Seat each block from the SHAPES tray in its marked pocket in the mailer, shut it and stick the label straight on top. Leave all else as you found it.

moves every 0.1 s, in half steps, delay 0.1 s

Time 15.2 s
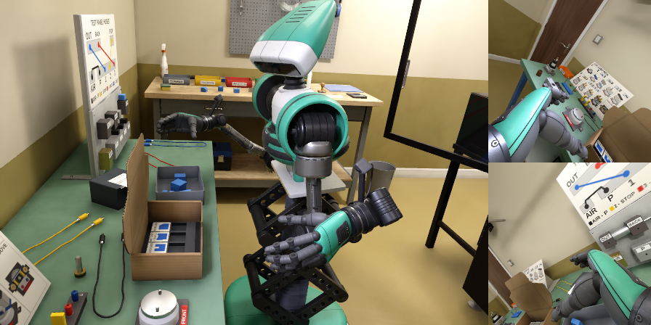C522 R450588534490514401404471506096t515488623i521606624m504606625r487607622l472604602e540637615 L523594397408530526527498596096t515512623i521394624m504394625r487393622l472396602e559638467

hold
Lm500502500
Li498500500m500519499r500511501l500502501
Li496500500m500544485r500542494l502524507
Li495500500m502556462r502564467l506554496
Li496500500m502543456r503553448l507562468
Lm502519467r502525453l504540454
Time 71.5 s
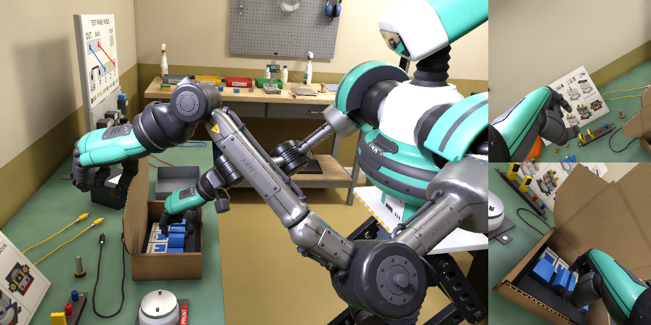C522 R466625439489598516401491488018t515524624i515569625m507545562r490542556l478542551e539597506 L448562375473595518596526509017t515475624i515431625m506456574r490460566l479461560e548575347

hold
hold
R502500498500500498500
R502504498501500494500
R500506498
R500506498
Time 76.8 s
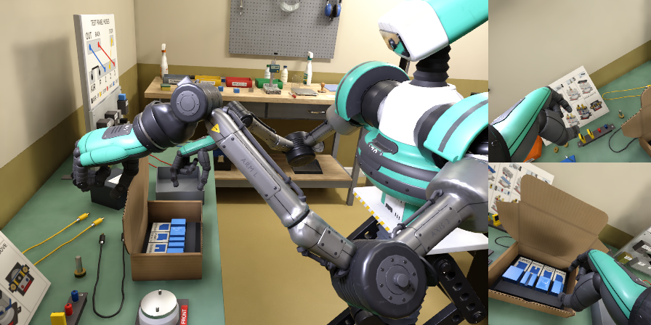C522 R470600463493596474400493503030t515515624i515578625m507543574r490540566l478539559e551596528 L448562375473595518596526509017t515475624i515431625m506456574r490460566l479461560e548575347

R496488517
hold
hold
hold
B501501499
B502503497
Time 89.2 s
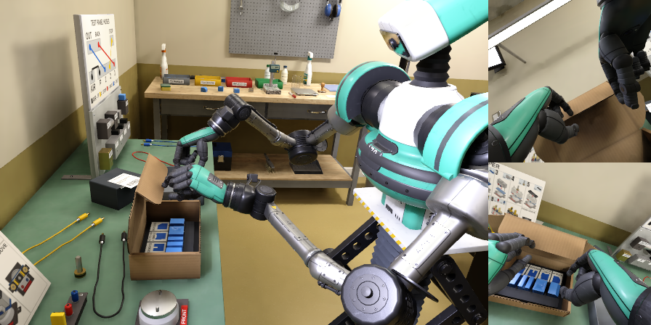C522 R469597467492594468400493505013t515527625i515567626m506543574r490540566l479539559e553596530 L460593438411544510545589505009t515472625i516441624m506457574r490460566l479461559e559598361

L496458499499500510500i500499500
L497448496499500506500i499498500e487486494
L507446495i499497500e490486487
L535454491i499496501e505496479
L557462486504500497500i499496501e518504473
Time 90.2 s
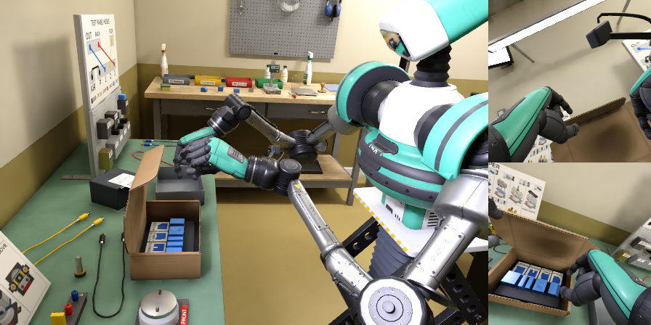C522 R469597467492594468400493505013t515527625i515567626m506543574r490540566l479539559e553596530 L471574431415549520552585514012t515472625i515434625m506456574r490460566l479461559e562595351

L497490448525506474500
L492494443525506474500e513474452
R500498502 L487498439525506474500e515470449
R494494517495500505500 L481502436525506474500e517470453
R487488536487500508500 L477506437525504474500e520470457
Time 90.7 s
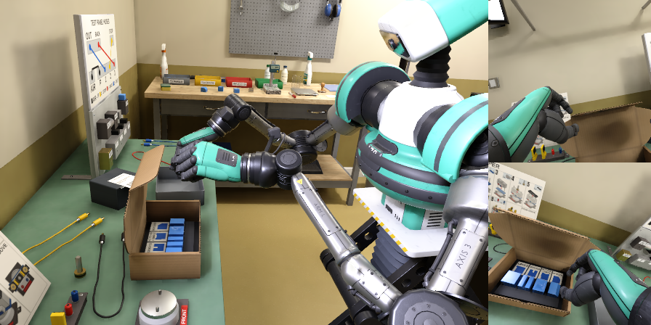C522 R468597467492594467400493505013t515527625i515567626m506543574r490540566l479539559e554596531 L470572415432561540573562529012t515472625i515434625m506456574r490460566l479461559e567589336

R477482562477498509500 L473510439527504474500
R465474582471498508500 L472514443527506474500
R455474583466500503500 L466522448525506474500
R446476574464500499500 L463528453525506474500
R439484553462502499500 L459536457525506474500
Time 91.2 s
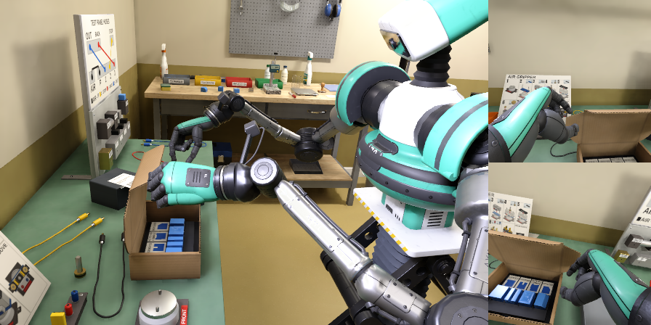C522 R459591485487583445401489507013t515527625i515567626m506543574r490540566l479539559e559595536 L463577401450564558586534537012t515472625i515434625m506456574r490460566l479461559e570581328

R438492533462504499500 L457540466525506476500
R439500515463504497500 L458544476523506476500
R444506502467504497500 L462544487521506479500
R456510490477504497500 L468538503514504486500
R471512484486504500500 L477530511509502491500
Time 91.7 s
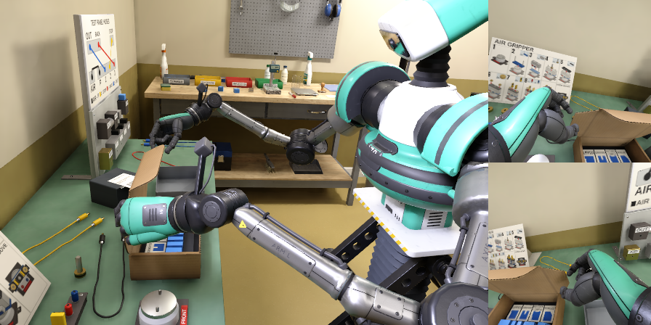C522 R443589490487560421401494512013t515527625i515567626m506543574r490540566l479539559e551596528 L452588395467558574593507536012t515472625i515434625m506456574r490460566l479461559e565579330

R486508488 L490516512
R497504496498502500500 L499504504
hold
hold
R495508493501498496500t499501500i500498500 L491500507500498498500t500499500
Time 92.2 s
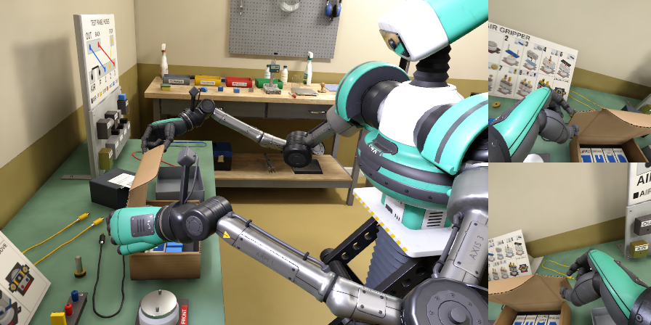C522 R440591488486556419401495514013t515527625i515567626m506543574r490540566l479539559e550596526 L450591397469557576594503535012t515472625i515434625m506456574r490460566l479461559e563580332

R490516485501496490500 L482504517501496496500i500501500
R489518479t500501500i500499499 L483510523
R492518475499500496500 L487514524
R496518472 L491514523
R498516474 L495514521e490502512
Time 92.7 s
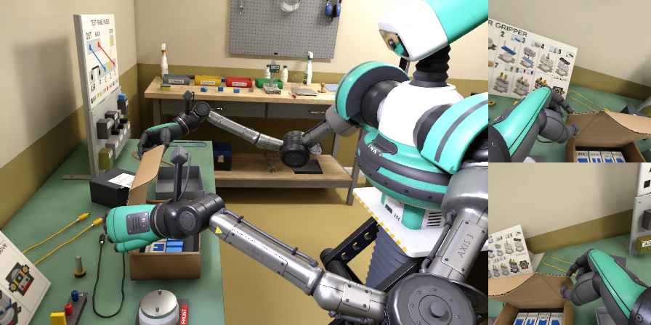C522 R438595483490557418401500512011t515528625i515565625m506543574r490540566l479539559e548596523 L446593402469557576593501537011t515471625i515435625m506456574r490460566l479461559e559582337

R500510484 L498510512
L499502504
hold
hold
hold
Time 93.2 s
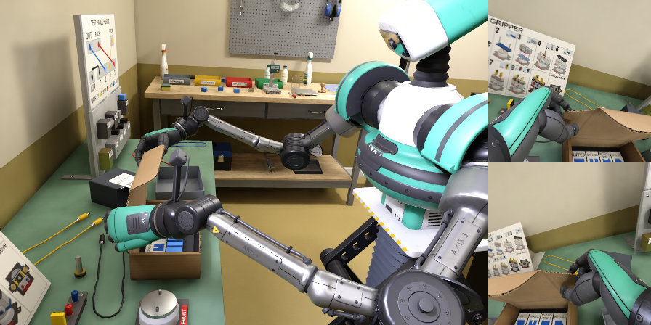C522 R438597480490557419401500512011t515528625i515565625m506543574r490540566l479539559e548597522 L446595404469557576593501537011t515471625i515435625m506456574r490460566l479461559e559582338

hold
Rt500505500i500496501 Lt500495500i500504500
hold
Rt500505500i500495500 Lt500495500i500504500
Rt500505500i501493500 Lt500495500i500504500
Rt500505500i501493500 Lt500495500i500504500
Rt500505500i501494500 Lt500495500i500504500
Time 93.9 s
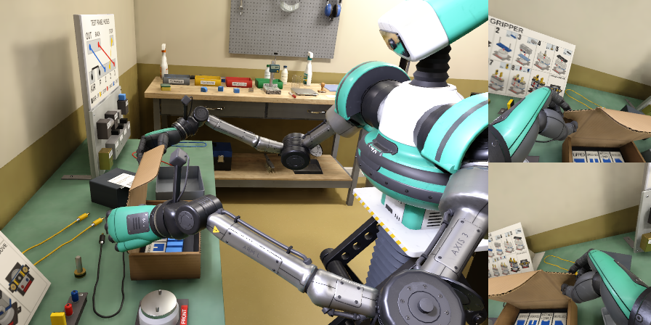C522 R438597480490557419401500512001t515535625i516559626m506543574r490540566l479539559e548597522 L446595404469557576593501537002t515465625i516440625m506457574r490460566l479461559e559582338

Rt500505500i501493499 Lt500495500i501505500
Rt500505500 Lt500495500i501505500
Ri500498499 Li501505500
Rt501511496i502489496m500500499r500501499l500500499 Lt500500499
Rt502520491i504478490m501500497r500500497l500500497 Lt501488496i501510496m500500499r500500499l500500499
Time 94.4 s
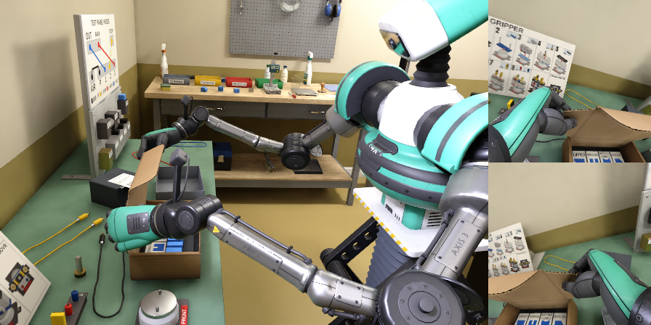C522 R438597480490557419401500512000t515539625i517554626m506543574r490540566l479539559e548597522 L446595404469557576593501537000t515460625i516445626m506457574r490460566l479461559e559582338

Rt503527486i505471485l501500497 Lt502478491i503520491m500500497r500500497l500500497
Rm500500497r500500497 Lt504470486i505526486l501500497
Rt504527487m500500497r500500497l501501497 Lm500500497r500500497
Rm500500497r500500497 Li503527486m500500497r500500497l501499498
Rm500500497r500500497 Lm500500497l500500498
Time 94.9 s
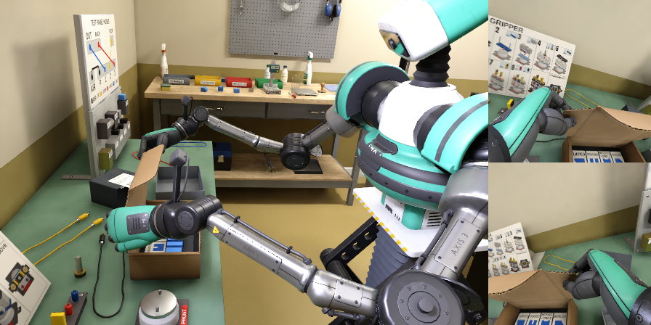C522 R438597480490557419401500512000t515541624i517552625m506543570r490540562l479540555e548597522 L446595404469557576593501537000t515458624i517446625m506456571r490460563l479461556e559582338

Rm500500497r500500497l500500498 Lm500500497r500500497l500500498
Lm500500497r500500497l500500498
Rm500500497r500501498l500500498
Lm500500497r500499497l500499498
hold
R502496502m500501498r499501499l500501499 Lm500500497l500499498
hold
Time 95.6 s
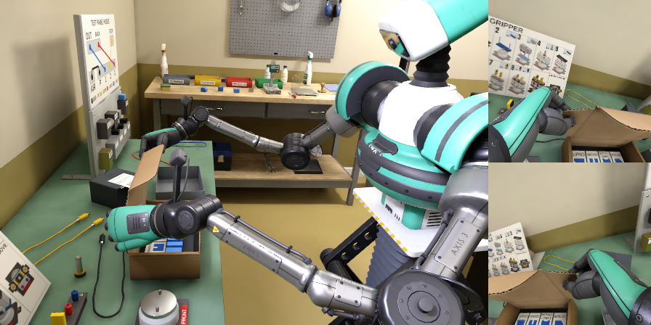C522 R438597480490557419401500512000t515541624i517552625m506543565r491541558l479540552e548597522 L446595404469557576593501537000t514458624i516446625m506456565r491459557l479460552e559582338

Lm500499498r499499499l500499499
Rm500501499r500501499l500501499
hold
L502498498500498498500r500498499
R502498502500508502500 L502498500500492498500
R507500503500516502500 L504498499500486500500
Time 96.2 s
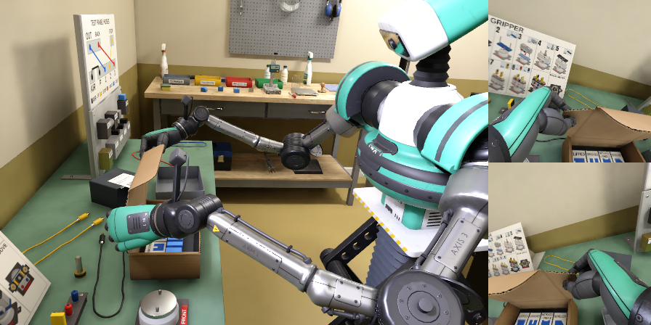C522 R438597480489557419401500513000t515541624i517552625m506545563r490542556l478542551e548597523 L446595404469558576592500538000t514458624i517446625m507455563r490458556l478459551e558582338

R508500503500522502500 L508498501500478500500
R508498501500528502500 L508498503500472500500
R510498501500532502500 L508498503500470502500
R510498501500532500500 L508498503500468502500
R510498501500532500500 L508498503500468502500
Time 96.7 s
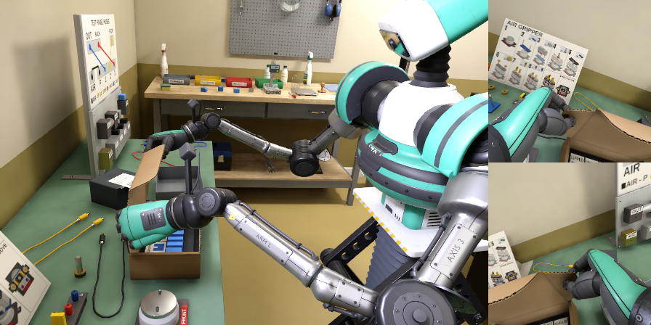C522 R440597480467557425408499540000t515541624i517552625m506545563r490542556l478542551e556603520 L447595404450557565579501561000t514458624i517446625m507455563r490457556l478458551e561590344

R510500499500532502500 L508496503500468502500e498522529
R512500498498532502500 L511498505500468500500e494518531
R514500498498532500500 L511498506500466500500t507473487e495518537
R514500498500532500500t506527487r500501499 L511496506500468502500e494518539
R514500498500532502500 L511496506498470502500e493514537
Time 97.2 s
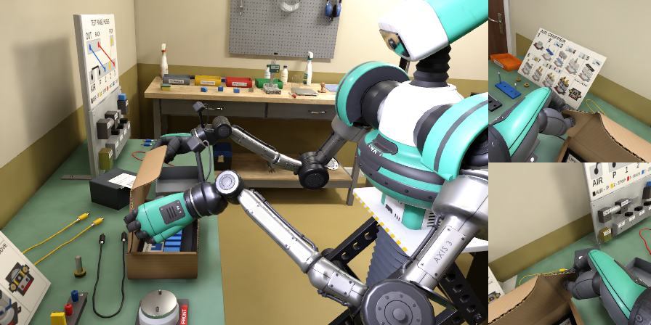C522 R442597480448556436422499562000t514541624i517552625m506545563r490542556l478542551e561609512 L449595405434557549560500580000t513458624i517446625m507455563r490457556l478458551e560595351

R512502496500526502500 L511498506498474502500e491512534
R510500497500520502500e509508478 L509498505498478502500e492508527
R506502499502512500500e503502493 L505500503
L502498502500496500500
R500500500500502500500
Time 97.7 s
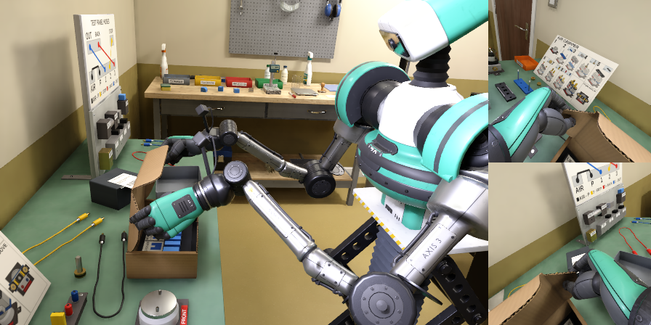C522 R444597480437556446434498575000t515540624i517552625m506545563r490543556l478542550e564612504 L451595406426556537545501589000t514458624i517447625m507455563r490457556l478458551e559597359

hold
hold
R502500498504506497500e496500501 L500498502496494499500t508472487i505526486
R503500495505512495500e490498499 L503496506493488495500
R505500495507518491500e486494498 L505496507493484491500
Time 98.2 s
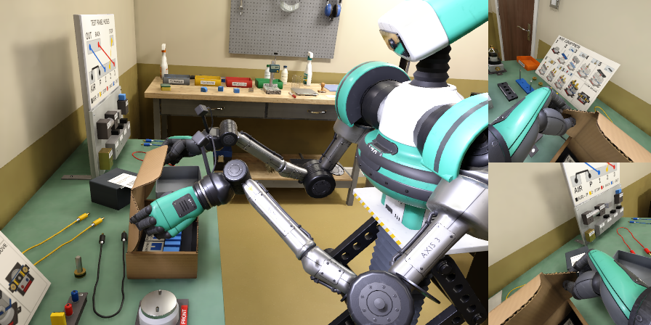C522 R444597479436557448436499577000t515541624i517552625m506545563r490543556l478542550e564612504 L451595406425557534543501590000t514458624i517447625m507455563r490457556l478458551e558597360

R509498493508520489500 L505496509494482487500
R510496488512516486500 L506496513491482483500
R512498484516510482500e467488495 L507496517489488479500
R512498482515500480500e465486507 L507496521489498479500
R509498480516492482500t507526488i505472486 L505498523489508479500t508475488
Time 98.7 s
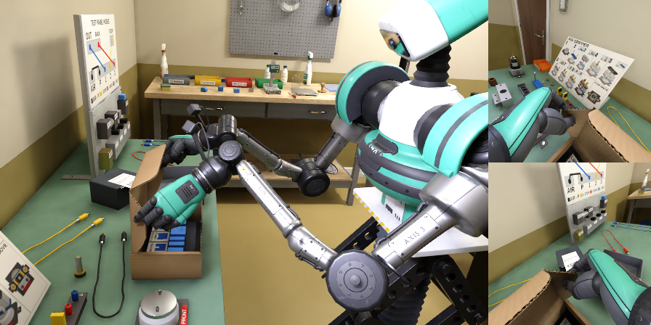C522 R447597477440571464447498585000t516542624i517553626m506545563r490543556l478542550e556609502 L453595409433571520531503595000t514456624i516444626m507455563r490457556l478458551e551594370

R507500481512488486500 L505498521491512483500
R506502483509488491500 L503498518494512489500
Rt504524488
hold
hold
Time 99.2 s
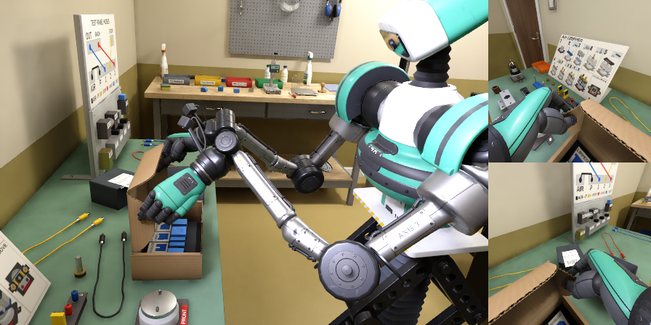C522 R448597475447577466442495581000t518541624i516553626m506545563r490543556l478542550e553608503 L454595411440578520537505593000t517456624i516445626m507455563r490457556l478458551e549592371

R504506485505492491500 L500498516497508492500t504476488
R507506479510488486500 L502496526494512487500
R513510476513486490500 L506500529490514489500
R519516477514488498500 L514508528488512498500
R528522484508492513500t499525488i506471485 L524514523490508514500t500476488i506529485
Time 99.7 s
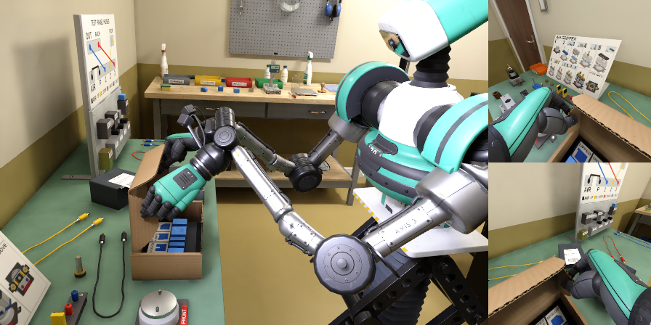C522 R450597472453582469436492577000t521542624i516553626m506545563r490543556l478542550e552607503 L455596415447583518543508590000t520457624i516444626m507455563r490457556l478458551e547591373

R531528491499496524500 L529520518496506525500
R532532495494496529500t496523489 L531524516498504531500e534528471
R528534496494496531500 L527528516499504533500t498477489
R526538496494496531500 L524530515499506533500
R524540497494496531500 L524532515498506531500
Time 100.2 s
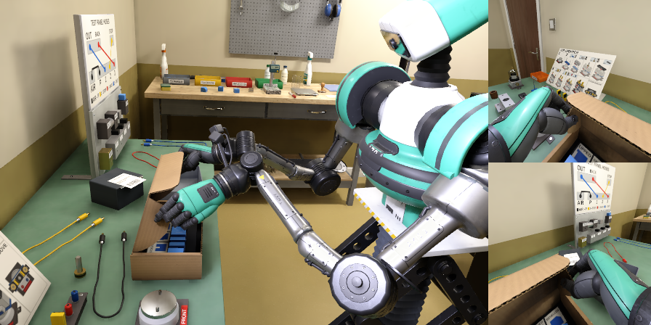C522 R457602473433567470441475576000t521542624i516554626m506545563r490543556l478542550e568612509 L462600416427567513538525589000t520456624i516444626m507455563r490457556l478458551e554596367

R522542497494496529500t495523489i506470484e571506518 L522536513498506531500t496477489i506530484
R518544497494496529500 L518538514498506531500
R516546498494496529500 L516538512498506531500
R514544496494494529500t494524489i506470484 L514538510498506529500
R510540497495494523500 L511532508499506524500
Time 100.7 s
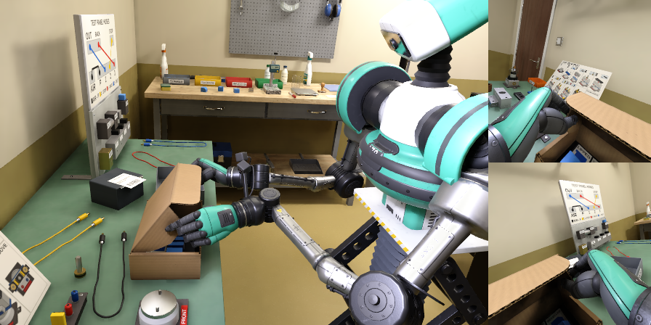C522 R463608474416543467450461578000t521542624i516554626m506545563r490543556l478542550e587614511 L467607416410542511529539587000t520456624i516444626m507455563r490457556l478458551e563602363

R505534495496496517500 L507526509499506518500t495477489i506531484e506502497
R501526494497496508500 L503516508499504510500
Rt493524488i506469483 L499508508
hold
Lt494477489
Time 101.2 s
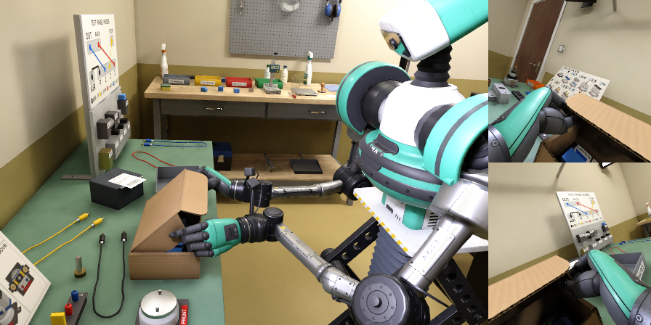C522 R464612474411531465454457578000t520542624i516554626m506545563r490543556l478542550e593614509 L468610416405531511524543587000t519457624i516444626m507455563r490457556l478458551e565603362

Lt496483493i505524489
Rt492523489 L497502508t498494498i501509497
Lt500501500i500499500
Lt500501500i500499500
Lt500502500i500499500
Lt500502500i500499500
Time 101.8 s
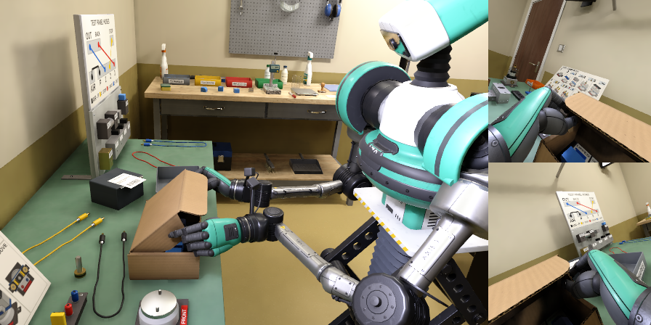C522 R464612474411531465454457578000t520541624i516554626m506545563r490543556l478542550e593614509 L468610417406531512525543587000t520458624i515440626m507455563r490457556l478458551e565603362

Rt491524488i506468482 Lt499507500i500496499m500500502r500501501l500501501
Lt497513500i499491498r500501502l501502503
Lt497518500i500484498m500501507r500502506l501502505
Lt497519500i500480497m500501504r500501504
Rt490524488 Li501486499m500501507r500503504
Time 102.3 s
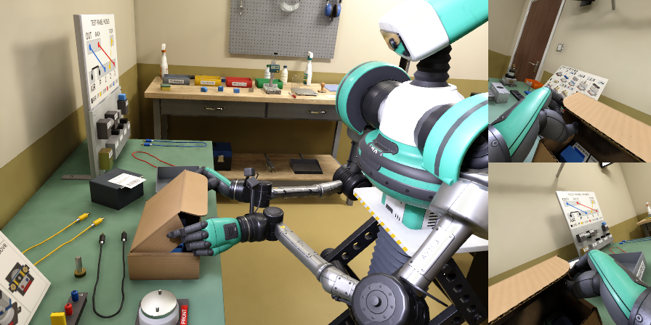C522 R464612474412531465454457578000t520541624i517553626m506545563r490543556l478542550e593614508 L468610417406531513526543587021t517476624i515424624m507456568r490459560l479461555e565603362

Li500497501m500500503r500501505l500500502
Lt499503500i500504502m500500503
Lm499500504l500500502
Lm499500505r500500502l500500502
Rt489524488i506468482 Lm499500505
